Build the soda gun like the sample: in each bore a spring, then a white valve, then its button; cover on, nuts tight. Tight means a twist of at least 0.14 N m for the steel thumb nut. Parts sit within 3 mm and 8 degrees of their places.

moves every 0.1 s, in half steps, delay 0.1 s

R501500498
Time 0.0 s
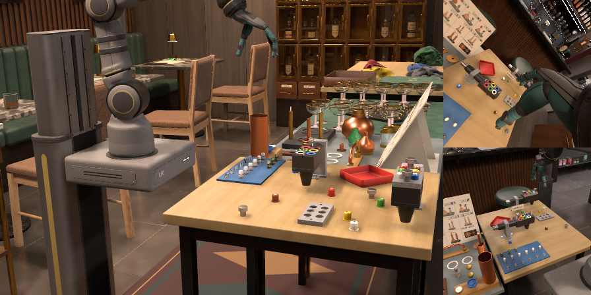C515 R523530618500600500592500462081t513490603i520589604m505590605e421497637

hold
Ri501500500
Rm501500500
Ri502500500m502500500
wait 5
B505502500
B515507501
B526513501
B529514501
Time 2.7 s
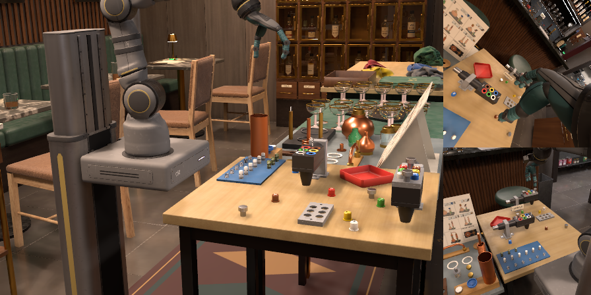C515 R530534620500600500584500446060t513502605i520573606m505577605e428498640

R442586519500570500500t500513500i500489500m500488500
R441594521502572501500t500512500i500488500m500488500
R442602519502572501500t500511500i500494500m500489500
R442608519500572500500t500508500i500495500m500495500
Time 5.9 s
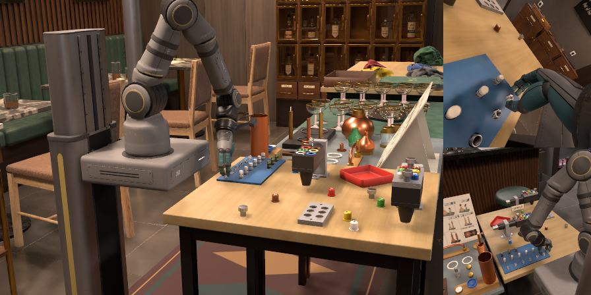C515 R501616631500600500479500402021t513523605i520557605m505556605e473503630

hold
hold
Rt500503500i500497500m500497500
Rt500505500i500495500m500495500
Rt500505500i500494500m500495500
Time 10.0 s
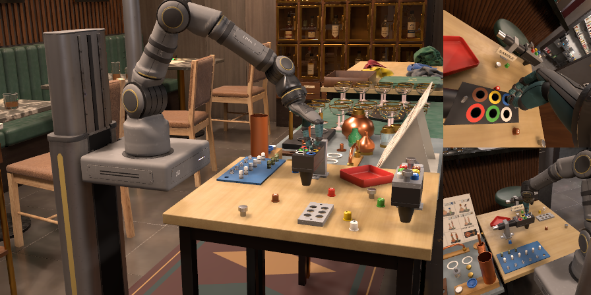C515 R557589600500600500561500421005t513530605i520547606m505548605e471504620

R500504504
R501506503e502504492
R500508500
R499508497
R499508497t500504499m500498499
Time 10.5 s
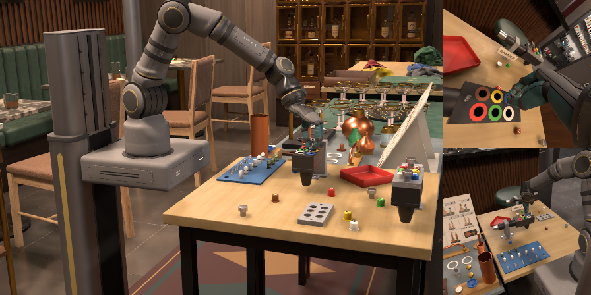C515 R557591601500600500561500421005t513530605i520547606m505548605e471504619

R500506500t500501500i500499500m500499500
Rt500499500i500501500m500501500
Rt500499500i500502500m500501500
Rt500498500i500502500m500502500
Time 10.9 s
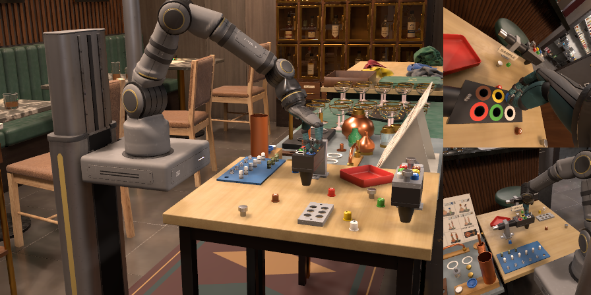C515 R557592601500600500561500421007t513529605i520547606m505549606e471504619

Rt500497500i500503500m500503500
Rt500495500i500507500m500506500
Rm500504500
hold
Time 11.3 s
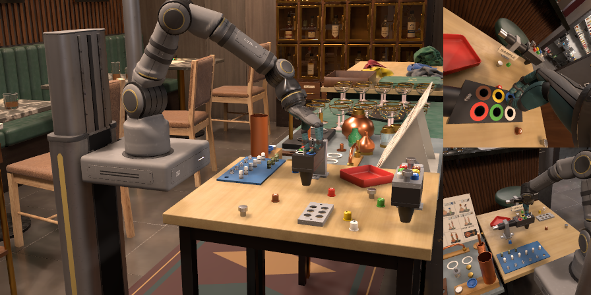C515 R557592601500600500561500421015t513525605i520552606m505554606e471504619

Rt500499500
hold
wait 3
R496482502
R489466507500504500500
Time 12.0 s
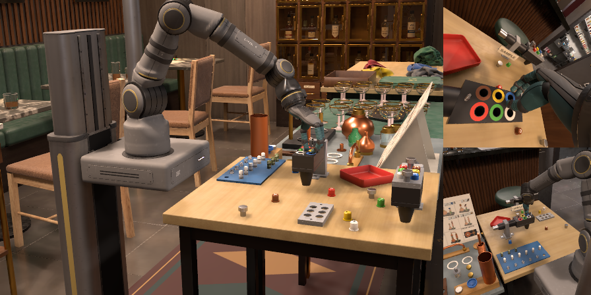C515 R557591601500600500561500421019t513523605i520555606m505555606e471504619

R464456525500512500500
R437460549500522500500t500499499i500501499m500501499
R407476571499530502500m500502500
R390492584499536502500t500499500
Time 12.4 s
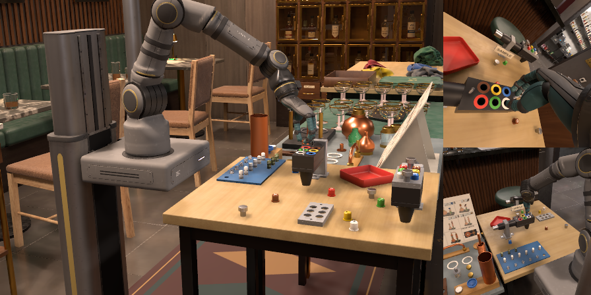C515 R549585607501600500553500415020t513523604i520556605m505555605e464500626

R383510589499540502500i500501500m500501500
R380522590502542501500
R382536591502542501500
R383546589501540503500
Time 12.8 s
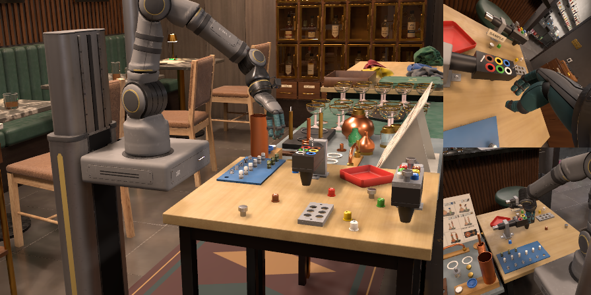C515 R529587622501600500532500405021t513522605i520556605m505556605e453497637

R388560585501538503500
R393572579501536503500
R408584569501532503500
R426590554499526502500
